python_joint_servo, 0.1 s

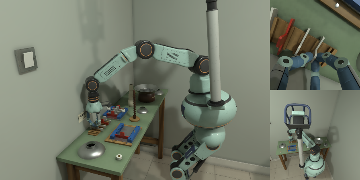R joints -25 59 59 -4 54 -55, 569 283 47, 0 0 -100, 14 99 0, 6, tips 0 -13 147, 9 6 147, -8 5 147. Torso joints 265. Base. Camera 126 1280 634, 19 -92 -33, -98 -19 -2
arm.servo_j([-0.439, 1.036, 1.030, -0.072, 0.945, -0.954])
arm.gripper.move(0.006)
arm.move_thumb(0.000, -0.013, 0.147)
arm.move_index(0.009, 0.006, 0.147)
arm.move_middle(-0.008, 0.005, 0.147)
torso.move(0.265)
base.move(0.000, 0.000, 0.000)

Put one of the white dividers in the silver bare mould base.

arm.gripper.move(0.001)
arm.move_thumb(0.000, -0.010, 0.146)
arm.move_index(0.006, 0.003, 0.146)
arm.move_middle(-0.006, 0.003, 0.146)
